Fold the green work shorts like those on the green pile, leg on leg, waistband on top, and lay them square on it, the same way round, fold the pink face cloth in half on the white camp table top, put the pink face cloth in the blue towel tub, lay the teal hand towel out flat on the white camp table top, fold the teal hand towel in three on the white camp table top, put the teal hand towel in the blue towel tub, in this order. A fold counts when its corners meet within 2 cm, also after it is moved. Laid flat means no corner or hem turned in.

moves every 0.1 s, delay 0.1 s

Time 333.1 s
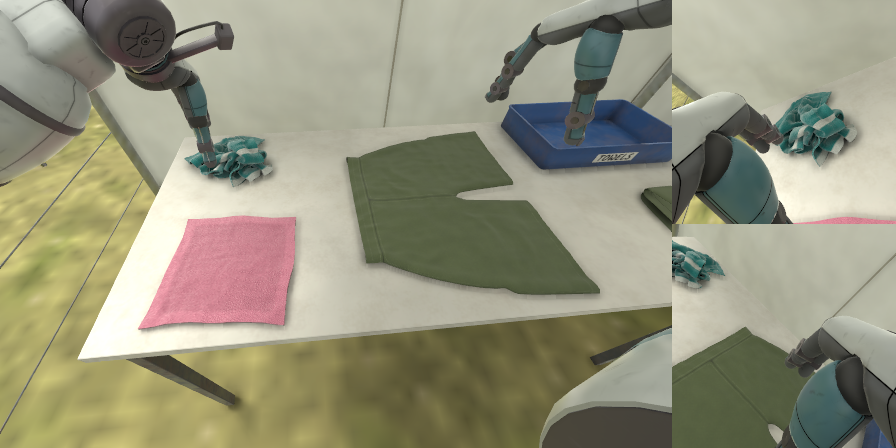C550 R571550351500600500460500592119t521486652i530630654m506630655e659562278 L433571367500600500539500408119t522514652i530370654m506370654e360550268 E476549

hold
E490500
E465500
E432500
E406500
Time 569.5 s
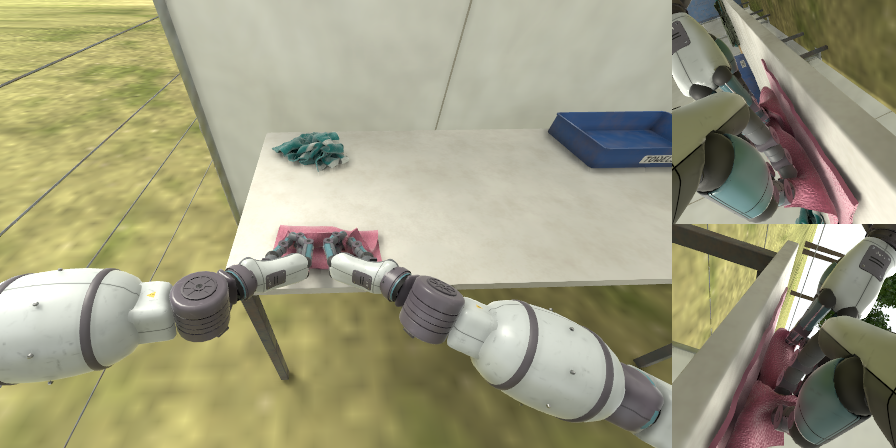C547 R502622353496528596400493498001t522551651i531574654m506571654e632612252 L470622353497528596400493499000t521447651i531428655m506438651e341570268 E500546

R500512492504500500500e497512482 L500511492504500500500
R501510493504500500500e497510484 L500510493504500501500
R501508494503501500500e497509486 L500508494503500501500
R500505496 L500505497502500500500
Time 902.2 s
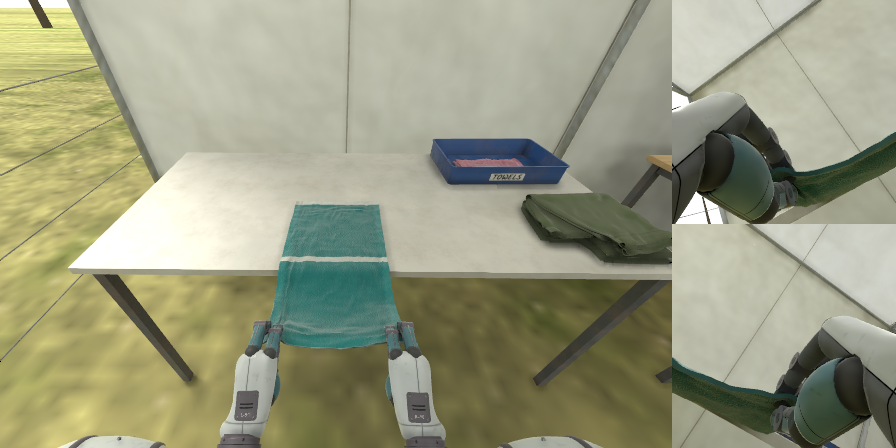C540 R524631321501542591500409542000t522549652i529568654m506567653e636604260 L464631323501542591500591458000t522450652i530431654m506432652e352602260 E500539

R500489512493500500500e504489507 L501489511493500500500
R500488512492500500500 L500487513492500500500
R500487514492500500500 L500488513491500500500
R500487514491500500500 L500487514491500500500
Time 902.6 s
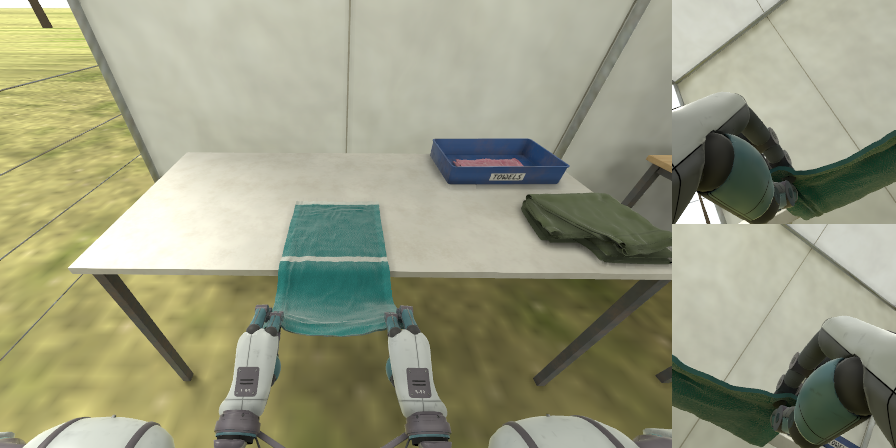C540 R525626326501551586500414551000t522549652i529568654m506567653e638599263 L464626327500551586500586449000t522450652i530431654m506432652e350598262 E500539

R501487515490500501500 L500487514491500500500e497485510
R501487516490500501500 L500487516490500500500e497483512
R501488516490500500500 L500488516489500500500e497484511
R500489516489500500500 L500489516489500500500e498485511
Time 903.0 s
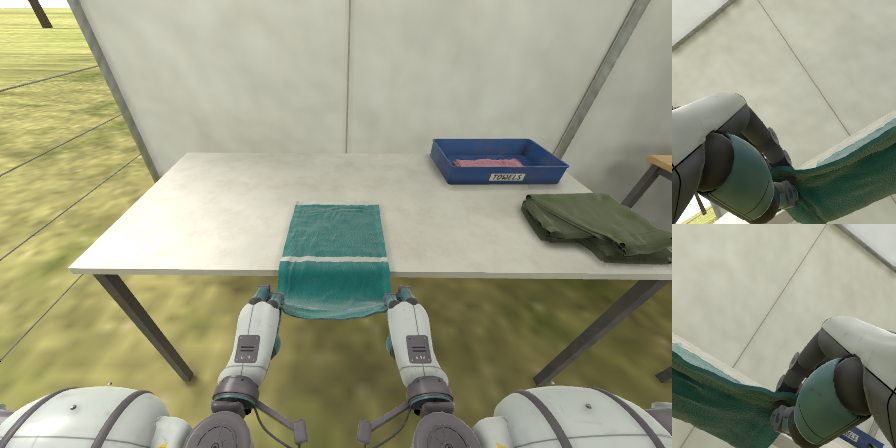C540 R525622332501563578501422563000t522549652i529568654m506567653e639594266 L464622333500562578500578438000t522450652i530431654m506432652e349592266 E500539

R500489517489500500500 L500489516489500500500
R500490518488500500500 L500490517489500500500
R500490518488500500500e501482514 L500490518488500500500
R500490518488500500500e500480515 L500490518488500500500
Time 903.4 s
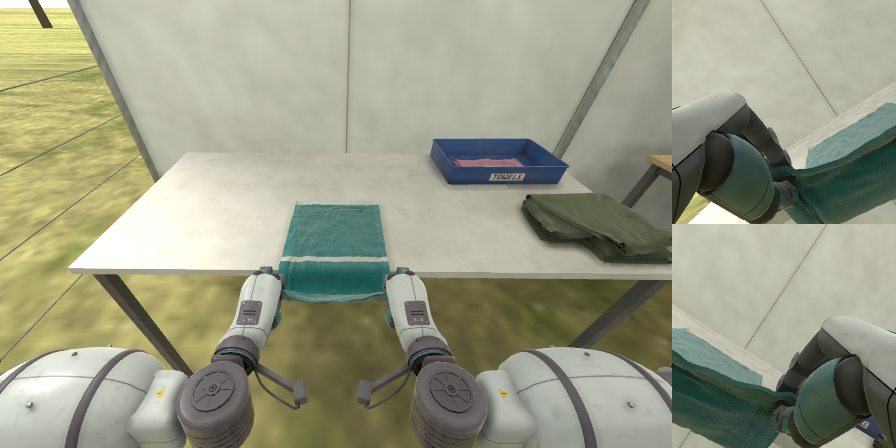C540 R525618339501575566501434575000t522549652i529568654m506566653e640588271 L464618340500574567499567426000t522451652i530431654m506433652e349585270 E500539

R500490518488500500500e500481514 L500490518487500500500
R500491518487500501500 L500491518487500500500
R500491518487500501500 L500491519487500500500
R500491519487500500500 L500491519487500499500e502481514
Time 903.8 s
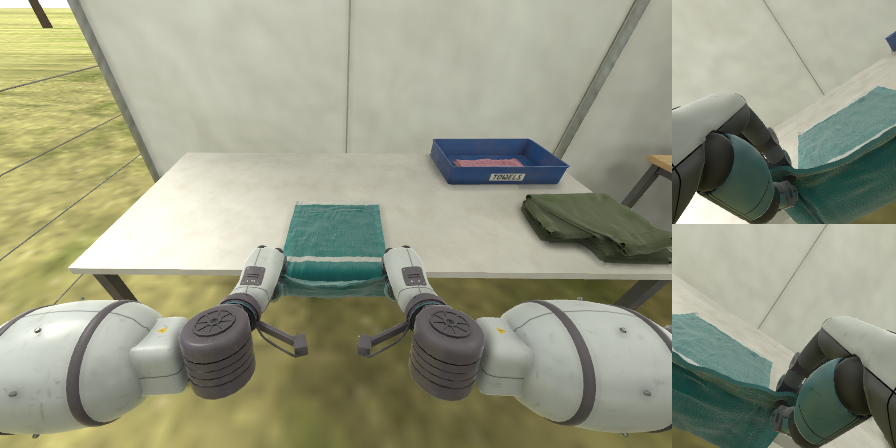C540 R525615346501586552501448586000t522549652i529568654m506566653e639580277 L464615347500586552499552414000t522451652i530431654m506433652e349579276 E500539

R501493519487500500500 L500493519487500499500
R501495519487500500500 L500495520487500500500
R501496520487500500500e495483514 L500496520487500500500
R500497521486500501500e494485514 L500497520486500500500
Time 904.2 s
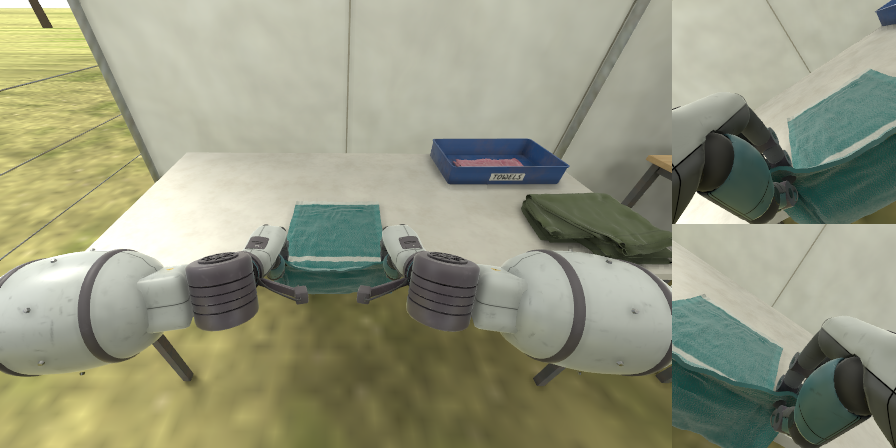C540 R525612354501595532501468595000t522549652i529568654m506566652e637572284 L464612356500595532499532405000t522451652i530431654m506433652e352570284 E500539

R500498521486500501500e493489513 L500498521486500500500
R500500521487500500500e491491514 L500500521487500500500
R500501521487500500500 L500501520487500500500
R500502521487500500500 L499502520487500500500
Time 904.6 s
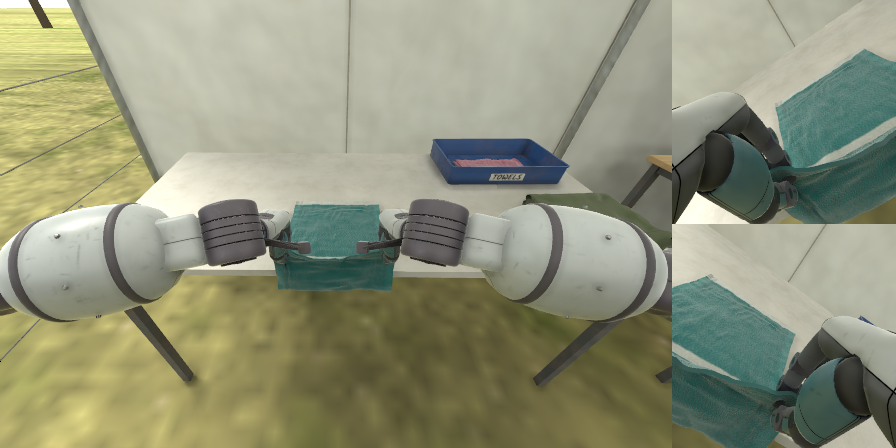C540 R525612362500599515501485599000t522549652i529568654m506566652e634569289 L465612362500599515499515401000t522451652i530431654m506433652e355567288 E500539

R501503521488500500500 L500503520487500500500
R500504521488500501500 L500503521488500500500e514493516
R501504521488500501500 L500504521488500500500e513493515
R501504521488500500500 L500505521488500500500e514495515
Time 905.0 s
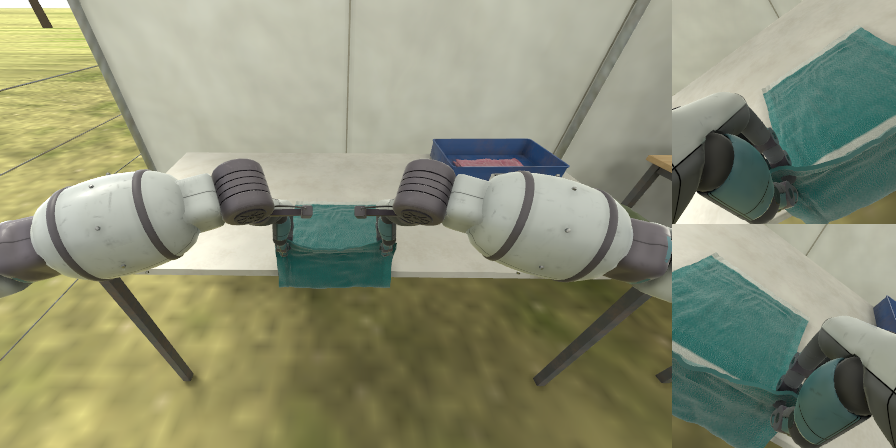C540 R525613371500600493501507600000t522549652i529568654m506566652e628566296 L465613371500600493499493400000t522451652i530432654m506433652e361564297 E500539

R500506520488500500500 L500505520488500500500
R499506520489500500500 L500506520489500500500
R500506520489500500500 L500507520489500500500
R501508520490500500500 L500508519490500500500
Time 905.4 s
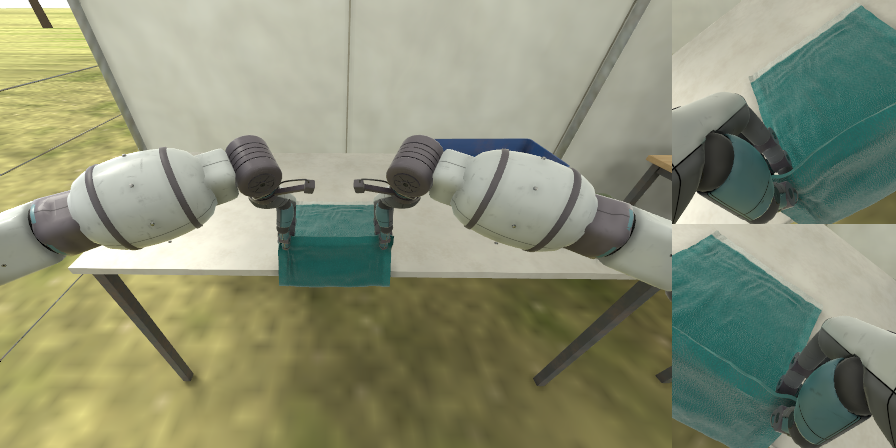C540 R525616378500597477501523597000t522549652i529568654m506565652e622566301 L465615378500597478499478403000t522451652i530432653m506433652e367563301 E500539

R501510520490500500500e482498514 L500510519490500500500
R500512519490500500500e481498514 L500511519490500500500
R500511518491500500500 L500511519491500500500
R500511517492500500500 L500512518492500500500
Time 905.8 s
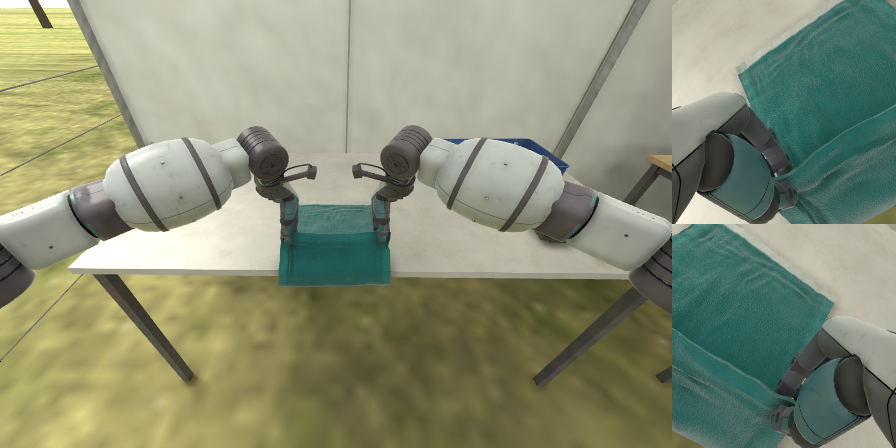C540 R525620386500592460501540592000t522549652i529568654m506565652e612566309 L465620387500592460499460408000t522451653i530432653m506433652e377564309 E500539

R501511517492500500500 L500512516492500500500
R500511516493500500500 L500511515492500500500
R500511515493500500500 L500511515493500500500
R500511513494500500500 L500511514494500500500
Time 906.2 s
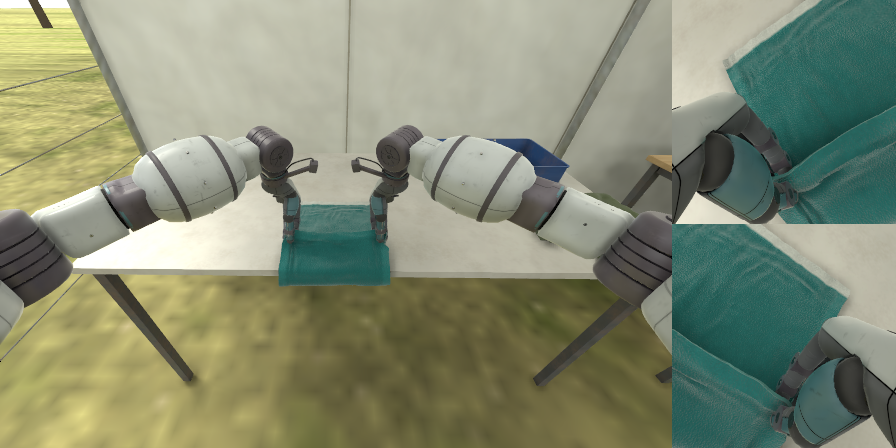C540 R525624392499587450501550587000t522549652i529568654m506565652e605567312 L465624392500587450499450413000t522451653i530432653m506433652e384566313 E500539

R500510511495500500500 L500510512495500501500
R500506507497500500500 L500506507497500501500e510497506
hold
hold
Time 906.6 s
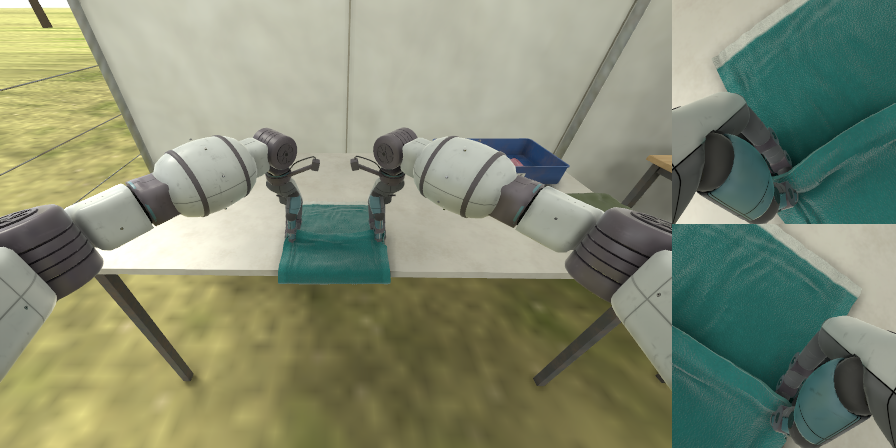C540 R525628396499582443500557582000t522549652i529568654m506565652e599568316 L465628397499582443499443418000t522451653i530432653m506433652e391566316 E500539

hold
hold
hold
R500501501
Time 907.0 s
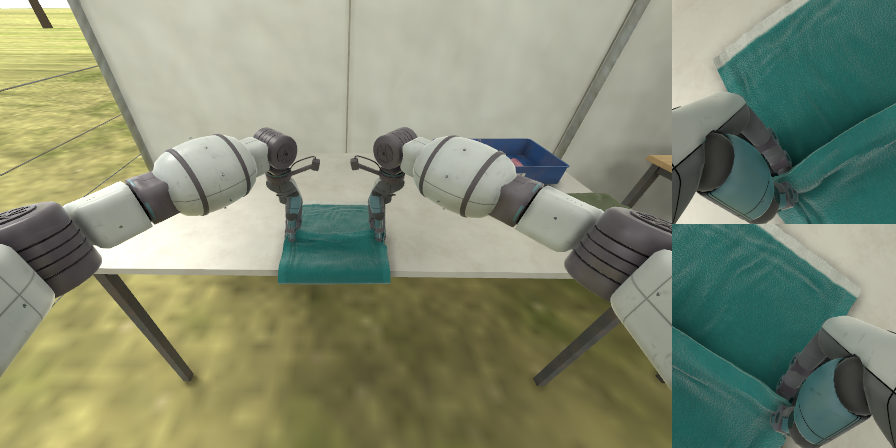C540 R525627396499583444500556583000t522549652i529568654m506565652e599568316 L465627397499583444499444417000t522451653i530432653m506433652e391565317 E500539

hold
hold
R500500500
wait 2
R500501502 L500501503
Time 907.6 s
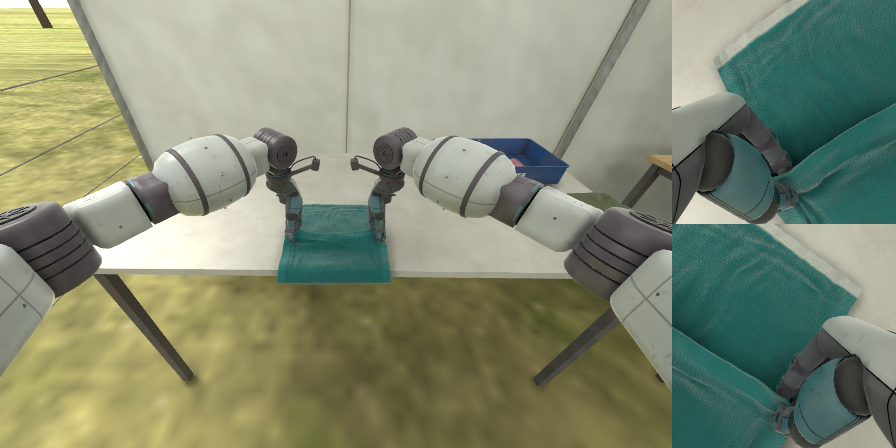C540 R525628396499583444500556583000t522549652i529568654m506565652e599568316 L465627397499583444499444417000t522451653i530432653m506433652e391565317 E500539

R500501503 L500502505
R500501504500501499500 L500502505
R500501504 L501501504
R499500502501500500500t502516494i500490496m500499500 L501500503501500500500t501484494i500510497m500501500
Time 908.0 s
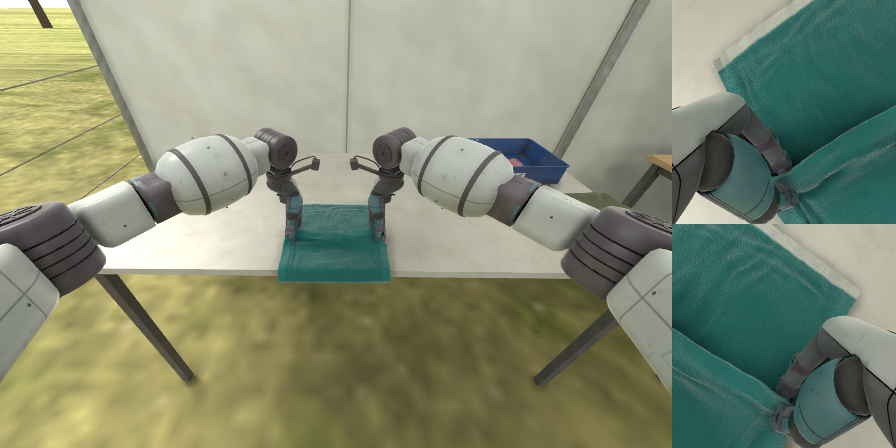C540 R525628398499583444502556583000t522549652i529568654m506565652e598568316 L465628399499583444499444417000t522451653i530432653m506433652e392565317 E500539

R500500501t500504498i500498499m500503501 L500500502t500496498i500502499m499497501
R501500501501500500500t500496501i500504501m500507503 L500500501501500500500t499504500i500496501m499494502
R500500501501500500500t499495501i500504501 L500500501501500500500t499504501
R500500501502500500500t500492501i500507501m500509502 L500500502502500500500t500508501i500493501m500494502
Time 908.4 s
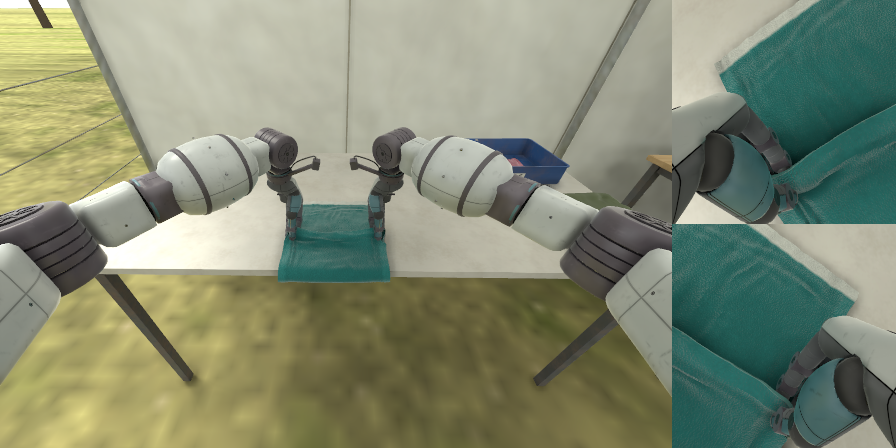C540 R525628399499583445501555583002t521547652i530570654m506570654e597568317 L465628399499583445499445417003t521453652i530430654m506430653e393565318 E500539

R500500502503500500500t500496500i500503500m500503500 L500500502503500500500t500505501i500496501m500497501
R500499502503500500500t500495500i500504500m500504500 L500499501504500500500t500505500i500495500m500496500
R500499501504500500500t500499500i500501500m500500499 L500499501504500500500t500501500i500499500m500499500
R500499502504500500500t500496500i500504500m500504500 L500499501504500500500t500504500i500497500m500496500
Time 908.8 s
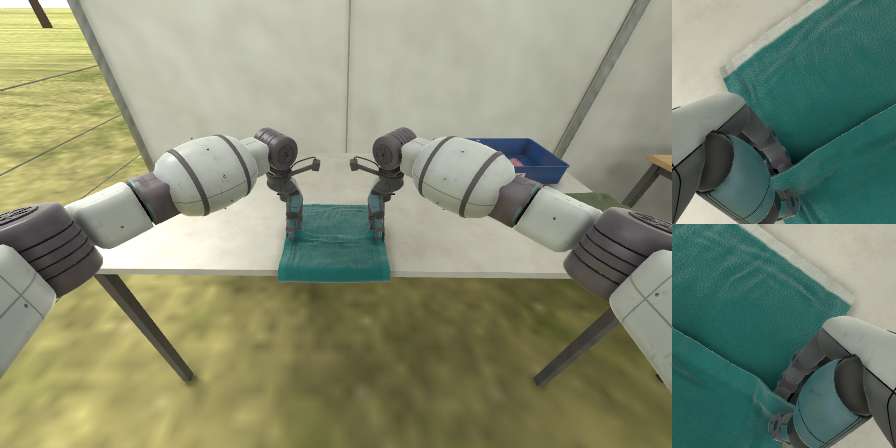C540 R525628399499586448501552586014t521541653i530575655m506575655e598568316 L465628400499586449499449414015t521460653i530424655m506425654e391565317 E500539

R500499502504500500500t500498500i500501500m500501500e505496498 L500499502504500500500t500501500i500499500m500499500
R500499503504500500500t500495500i500505500m500505500 L500499502504500500500t500504500i500496500m500495500
R501498503505500500500t500498500i500502500m500501500 L499499503504500499500t500501500i500499500m500499500
R500500502505500500500t500496500i500505500m500505500 L500500503505500499500t500504500i500496500m500496500
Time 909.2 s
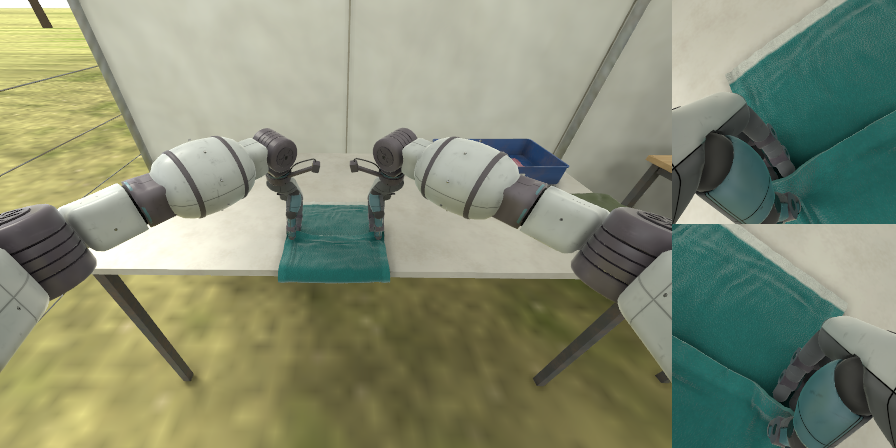C540 R525628401500589454501546589021t521537653i530578655m506578654e600567315 L465628402499589454499454411020t521462653i530422655m506421654e389566316 E500539

R500499503506500500500t500499500i500501500m500502500 L500499503506500500500t500501500i500499500m500499500
R500499504508500500500t500495500i500504500m500505500 L500499503508500500500t500505500i500496500m500496500
R500499505509500500500t500498500i500501500m500501500 L500499504509500500500t500501500i500499500m500499500
R500499505509500500500t500496500i500504500m500503500 L500499505509500500500t500504500i500496500m500496500
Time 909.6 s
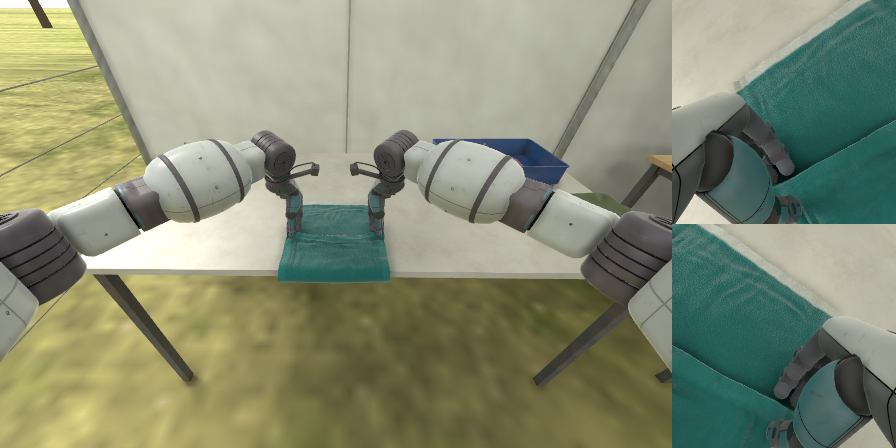C540 R525628403500593463501537593028t521534653i530582655m506582654e603568313 L465628403500593463499463407027t521466653i530419655m506418654e386566314 E500539

R500499505509500500500t501499500i500502500m500501500 L500498506509500500500t501501500i500499500m500499500
R500499505508500500500t501497500i500503500m500503500 L500498506508500500500t501504500i500496500m500496500
R500497506508500500500i500501500 L500497506508500500500t500501500i500499500m500499500
R500492506507500500500t500497500i500502500m500503500 L500493506508500500500t500503500i500497500m500497500
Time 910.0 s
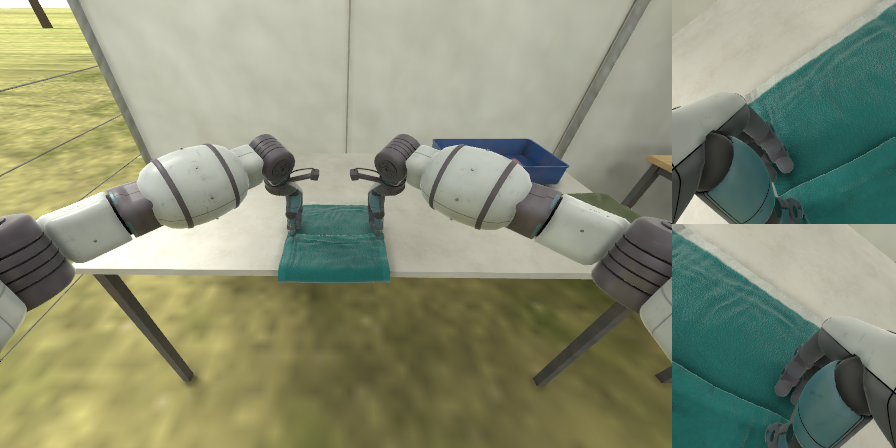C540 R525627406500597475501525597033t522532653i530585655m506585654e607568311 L465627406500597475499475403032t521468653i530416655m505415654e383567312 E500539

R501488506507500500500 L500488506507500500500t500501500i500499500m500499500e494494498
R500485507507500500500t500497500i500503500m500503500 L500485507507500500500t500504500i500497500m500497500
R500486508507500500500t500498500i500502500m500501500 L500485508506500500500t500501500i500499500m500499500
R500490510506500500500t500497500i500503500m500503500e502494501 L500490509505500500500t500504500i500496500m500496500
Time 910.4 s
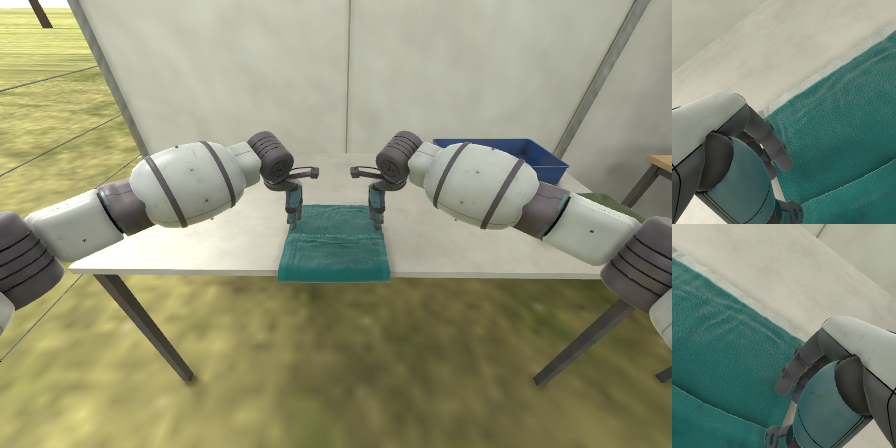C540 R525622409500599485501515599038t521529653i530587655m506588654e609568310 L465622410500599486499486401037t521471653i530413655m505413654e381565311 E500539

R500494511504500500500m500501500 L500495511505500500500t500501500i500499500m500499500
R500497513503500500500t500496500i500504500m500504500 L500498513504500500500t500504500i500496500m500496500
R500498515503500500500t500498500i500501500m500501500 L500498515503500500500t500501500i500499500m500499500
R500499517503500500500t500496500i500504500m500504500 L501499516502500500500t500504500i500496500m500496500
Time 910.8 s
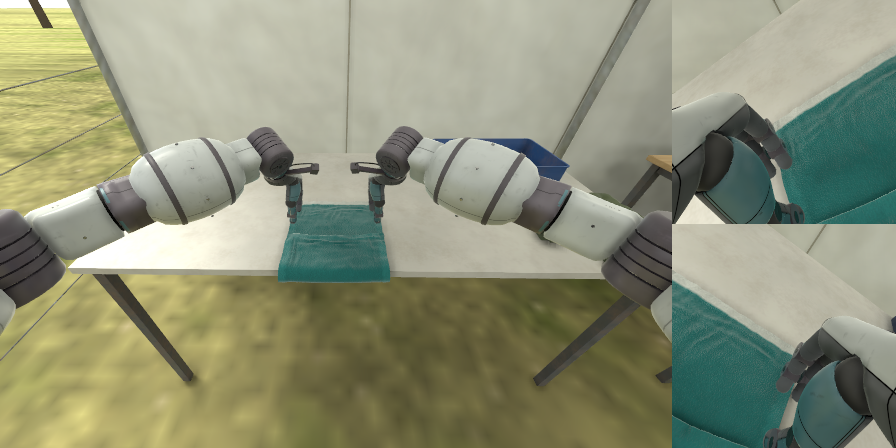C540 R525619414500600491501509600044t521526653i530591655m506590654e609566311 L465619415500600492499492400043t521473653i530410655m505410654e381565312 E500539

R500499518503500500500t500499500i500501500m500501500 L502499517503500500500t500501500i500499500m500499500
R500499520503500500500t500496500i500504500m500504500 L502499520503500500500t500505500i500496500m500496500e510497506
R500499521503500500500t500499500i500501500m500501500 L501499521503500500500t500501500i500499500m500499500e511496507
R500499522503500500500t500495500i500504500m500504500 L502499522503500500500t500504500i500496500m500496500
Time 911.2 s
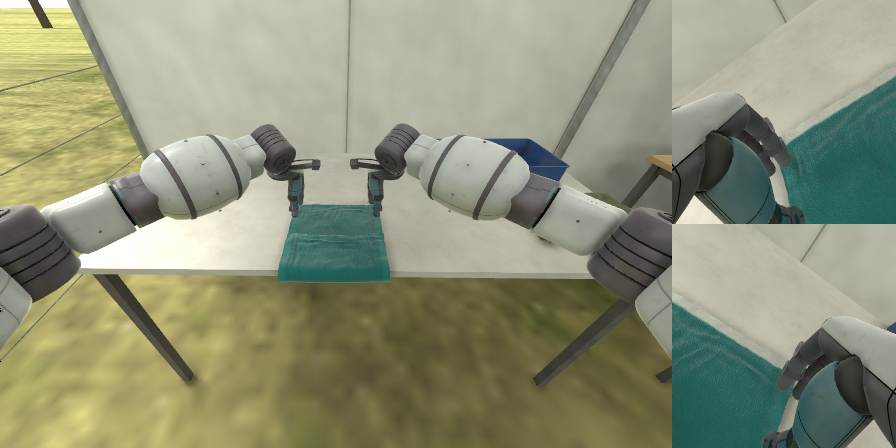C540 R525619423500600495501505600050t521523653i530593655m506593655e605566313 L466619423500600495499495400049t521476653i530407655m505407654e385565314 E500539

R501500524503500500500t500499500i500501500m500501500 L502500523503500500500t500501500i500499500m500499500
R500500526503500500500t500495500i500504500m500504500 L502499525503500500500t500504500i500496500m500496500
R500500525503500500500i500504500m500504500e485496508 L502499525503500500500t501505500i500496500m500496500
R500499516 L501500516
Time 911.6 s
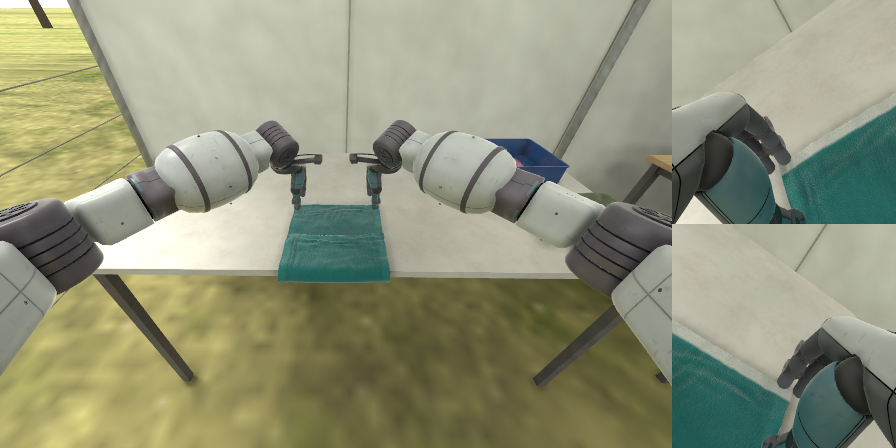C540 R525619433500600499501501600057t521520653i530596655m506597655e598566316 L467619433500600499499499400055t521479653i530404655m505404655e392564317 E500539

hold
hold
Lt500501500
hold
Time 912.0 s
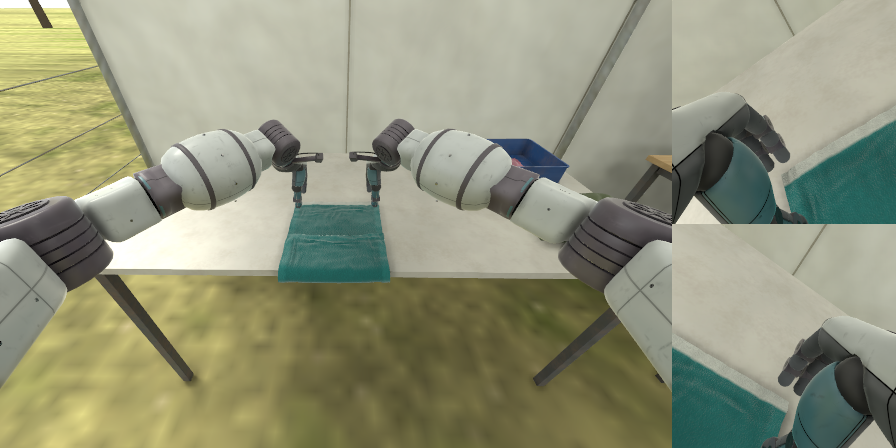C540 R525619436500600500501500600061t521517653i530599655m505599655e596565318 L467619436500600500499500400061t522483653i530401655m505401655e395564319 E500539

R500501500
R500503500 L500502501
R500505501 L500504501
R500507501 L500507500501500500500
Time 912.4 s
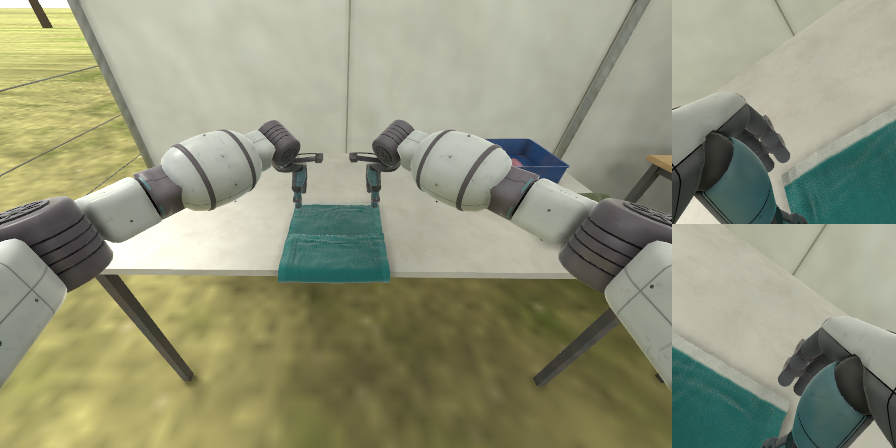C540 R525620436500600500501500600061t521517653i530599655m505599655e596565318 L467620436500600500499500400062t522483653i530401655m505401655e395564319 E500539

R500509501501500500500 L500509501
R500511501 L499510501
R500512502501500500500 L500511501501500499500
R500512502 L500512501
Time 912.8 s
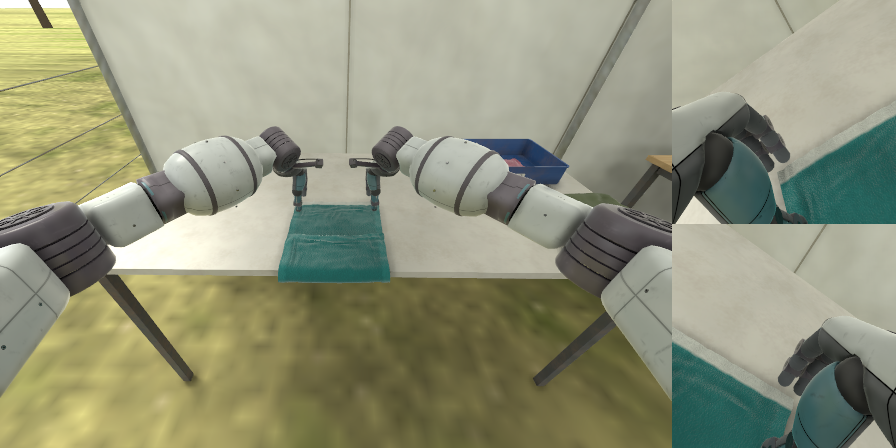C540 R525624437500600501501499600061t521517653i530599655m505599655e596567317 L467623437500600501499501400062t522483653i530401655m505401655e395566318 E500539

R499513501501500500500 L500513501501500500500
R499512501 L500511502e501502500
R500511501501500500500 L500510501501500500500
R500510502 L500509501501500500500
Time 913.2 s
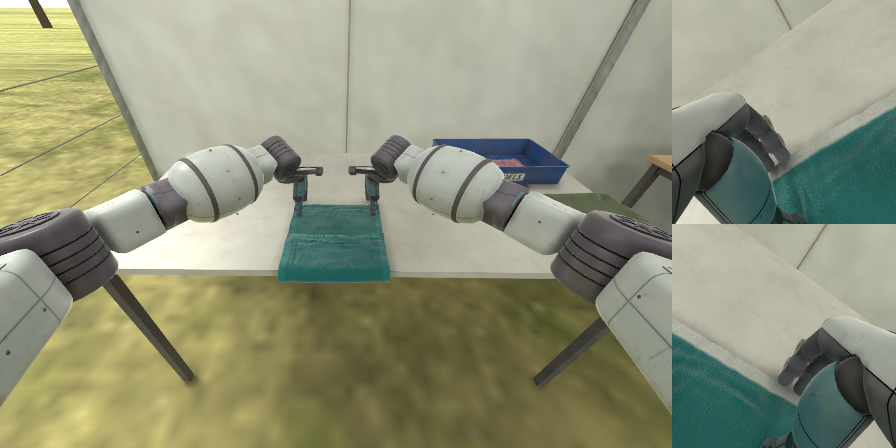C540 R525629437500600502501498600061t521517653i530599655m505599655e595570317 L467629437500600502499502400062t522483653i530401655m505401655e395569318 E500539

R500509501501500500500 L500508500501500500500
R500506501 L500506501
hold
hold
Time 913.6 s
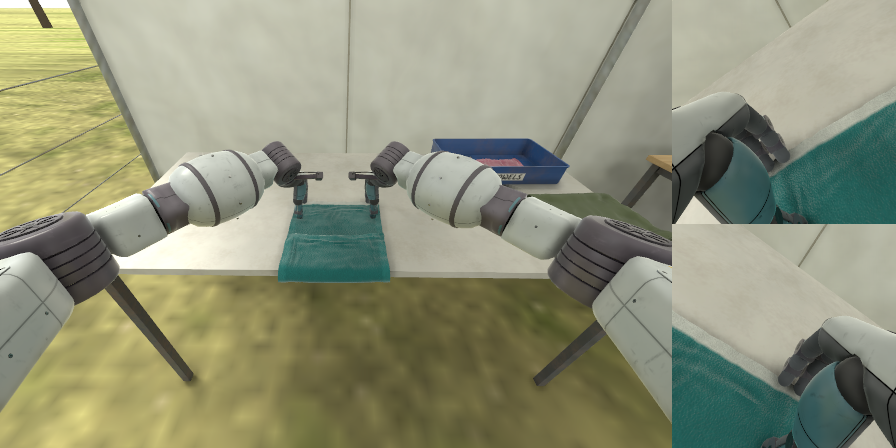C540 R525632438500600503501497600062t521517653i530599655m505599655e594572317 L467631438500600503499503400062t521483653i530401655m505401655e395570318 E500539

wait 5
R500499500
Lt500499500
hold
hold
R500501500
R500502500 L500502500
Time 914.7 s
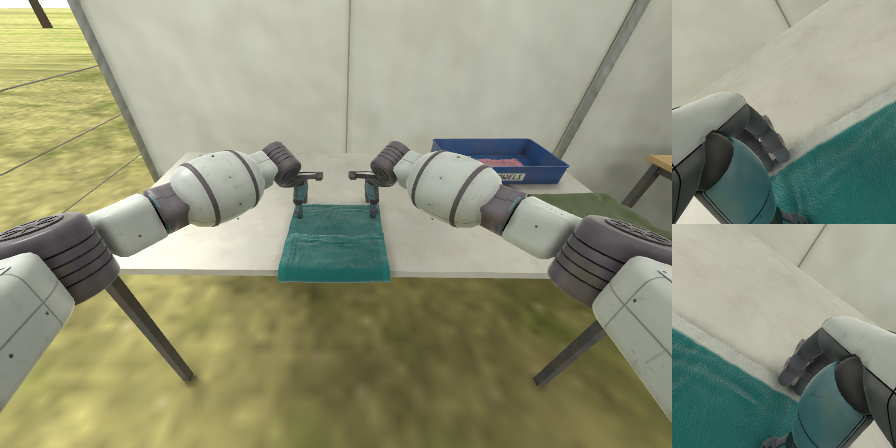C540 R525631438500600503501497600062t521517653i530599655m505599655e594572317 L467631438500600503499503400061t521483653i530401655m505401655e395570318 E500539

R500503500 L500503500
R500503500 L500504500
R500504500 L500504500
Rt501499501
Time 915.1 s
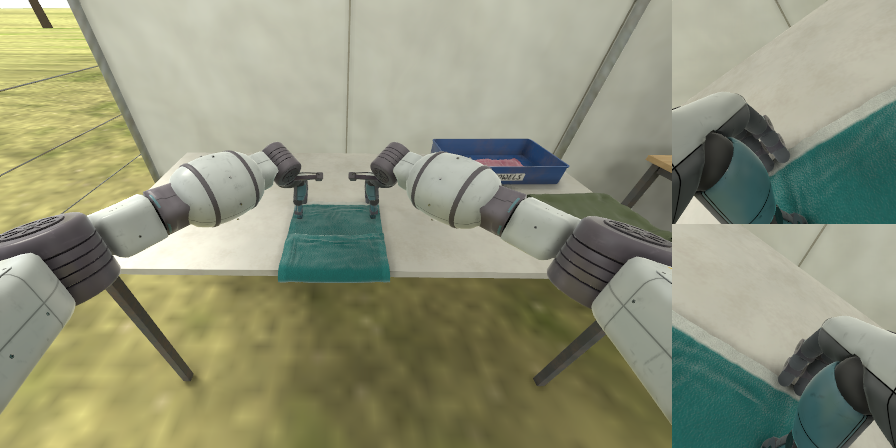C540 R525632438500600503501497600061t521517653i530599655m505599655e594572317 L467632438500600503499503400061t521483653i530401655m505401655e396570318 E500539

hold
Lt500501500
R500504500
hold
Rt501498500
hold
Rt501497500
R500504501500500500500 L500504501500500500500
R500504501498500500500 L500504501499500500500
R500504501497500500500t502497500 L500504501498500500500
